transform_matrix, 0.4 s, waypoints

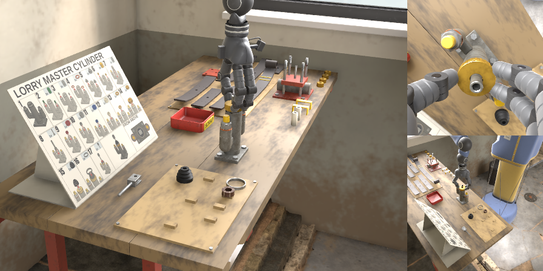R 724 -168 157, -1 -1 -100, -45 90 -1, 40, tips 0 -32 177, 15 30 178, -15 31 178. Base. Camera 775 1106 629, 2 -91 -41, -100 -3 2
matrix: -0.895 -0.446 -0.009 0.724 -0.446 0.895 -0.014 -0.168 0.014 -0.009 -1.000 0.157; gripper: 0.040; thumb: 0.000 -0.032 0.177; index: 0.015 0.030 0.178; middle: -0.015 0.031 0.178
base: 0.000 0.000 0.000

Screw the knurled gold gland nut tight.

matrix: -0.946 0.324 -0.004 0.723 0.324 0.946 -0.010 -0.168 0.000 -0.011 -1.000 0.156; gripper: 0.026; thumb: 0.000 -0.021 0.174; index: 0.015 0.022 0.176; middle: -0.015 0.021 0.176
